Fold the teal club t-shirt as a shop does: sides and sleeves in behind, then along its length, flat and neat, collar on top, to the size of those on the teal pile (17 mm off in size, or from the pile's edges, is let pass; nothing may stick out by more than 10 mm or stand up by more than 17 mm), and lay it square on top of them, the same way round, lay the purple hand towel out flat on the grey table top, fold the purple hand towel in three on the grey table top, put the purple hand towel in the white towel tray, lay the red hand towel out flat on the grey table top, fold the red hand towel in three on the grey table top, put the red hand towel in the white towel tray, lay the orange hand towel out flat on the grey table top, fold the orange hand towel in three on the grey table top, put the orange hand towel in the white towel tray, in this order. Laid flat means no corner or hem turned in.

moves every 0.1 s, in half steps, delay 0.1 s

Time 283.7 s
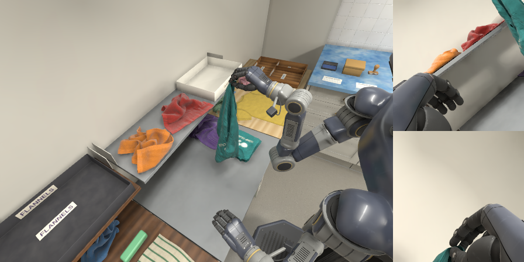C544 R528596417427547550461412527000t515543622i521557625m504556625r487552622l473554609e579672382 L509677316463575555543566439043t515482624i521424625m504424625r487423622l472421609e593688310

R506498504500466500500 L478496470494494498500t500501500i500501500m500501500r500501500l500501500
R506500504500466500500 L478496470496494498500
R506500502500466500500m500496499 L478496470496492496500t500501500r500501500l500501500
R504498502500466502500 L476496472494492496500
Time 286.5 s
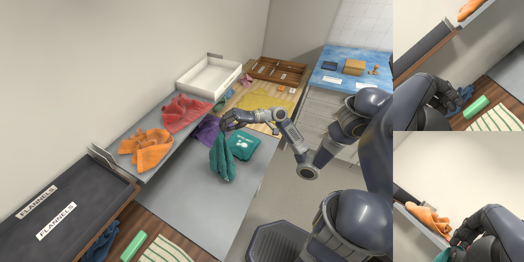C544 R516645399420559490441420492000t515543622i521557625m504556625r487552622l473553609e616692379 L478676277469591529566542438040t515481624i521426625m504426625r487425622l472423609e558690273

R472548454500500496500 L490498482496500496500
R472548454500498496500 L490498482
R472548454500498496500 L490498484496500498500
R472546454500498496500 L492498484
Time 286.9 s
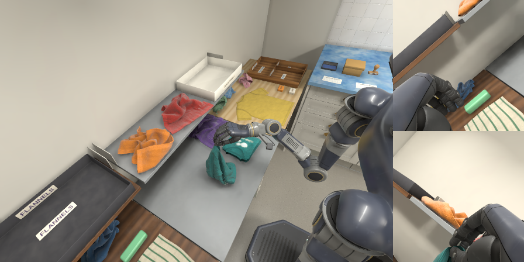C544 R509657389422562490438422492000t515543622i521557625m504556625r487552622l473553609e621693378 L475676273472592527567539437040t515481624i521426625m504426625r487425622l472423609e554688269

R472546454500498496500 L492496486496500498500
R474546454500498496500 L492498486496498496500
R474544456502498496500 L494498488
R474544460502498496500 L494498488498500498500
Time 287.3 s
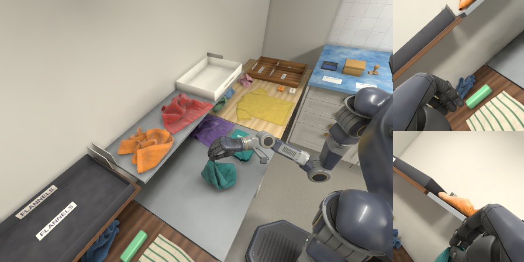C544 R502667379425565489436424490000t515543622i521557625m504556625r487552622l473553609e623693377 L473676270474593525568536436040t515481624i521426625m504426625r487425622l472423609e552686267

R476544460500498496500 L494496488496500496500
R478542460500498496500 L496498490
R478542464500500496500 L496498492
R478542464500500496500 L496498490498500500500
